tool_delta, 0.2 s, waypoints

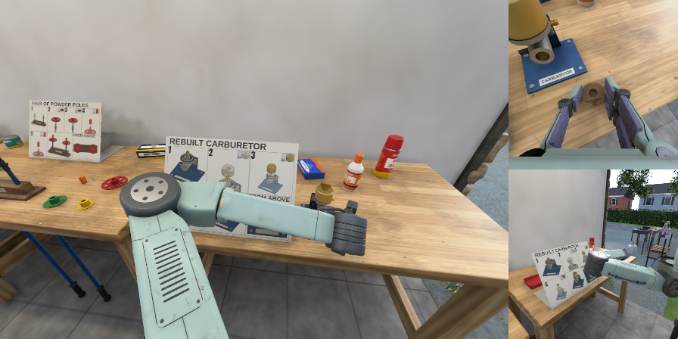R 261 482 398, 36 73 58, 85 0 -52, 37. Base. Head 4 32. Camera 513, 0 53 85, 100 0 0

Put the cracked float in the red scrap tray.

R516500483499500501463
